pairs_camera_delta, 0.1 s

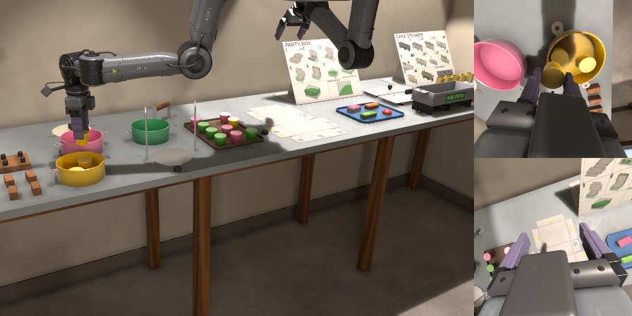R 213 -503 1965, -26 54 80, 91 -13 39, 94. L -477 -79 1466, -4 91 41, -1 41 -91, 43. Base. Camera 1469, 4 -91 -41

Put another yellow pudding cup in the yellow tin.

R: position x=+0 y=+0 z=+0 | L: position x=-23 y=+21 z=-32 rotation rx=-0.1 ry=+1.8 rz=+0.8 grip=-4 | base forward=+0 left=+0 turn_left=+0.0
